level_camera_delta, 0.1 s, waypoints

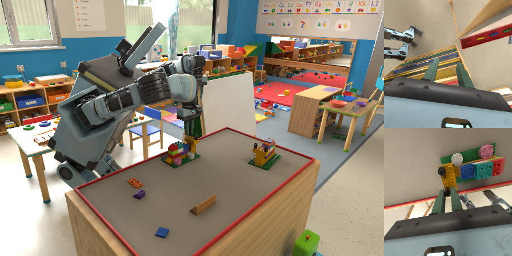R -5 486 1124, 1 100 0, -72 0 -69, 14. L 39 433 1548, 0 100 -1, 97 0 25, 42. Base. Camera 598, 1 38 92, 100 -2 0

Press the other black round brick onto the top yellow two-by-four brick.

R500503500499499500486 L500499500500499500500 B500500500
